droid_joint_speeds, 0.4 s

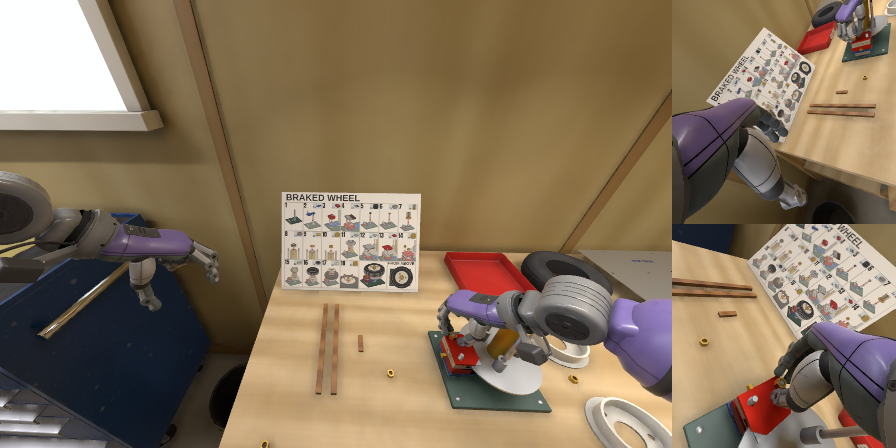R joints 64 75 -60 119 65 -44 12, 439 -246 915, 0 0 -100, 83 56 0, 16, tips 15 31 125, 23 62 125, 6 61 125, -11 43 56. L joints 64 81 -32 121 95 -66 -10, 422 270 1067, 0 0 -100, -70 71 0, 75, tips 15 -2 125, 24 -92 126, 7 -92 126, -10 -40 66. Torso joints 465. Base. Head 1 33. Camera 160 2 1373, 84 2 -54, 2 -100 0

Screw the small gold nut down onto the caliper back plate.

[0.28, -0.29, -0.03, -0.69, 1.46, -0.63, -2.52, 0.82, 0.000, 0.000, 0.000, 0.000, 0.000, 0.000, 0.000, 0.003, 0.002, 0.000, -0.003, 0.013, 0.00, 0.00, 0.00, 0.00, 0.00, 0.00, 0.00, 0.23, 0.000, 0.000, 0.000, 0.000, 0.000, 0.000, 0.000, 0.000, 0.000, 0.000, 0.000, 0.000, -0.001, 0.000, 0.000, 0.000, 0.00, 0.00]
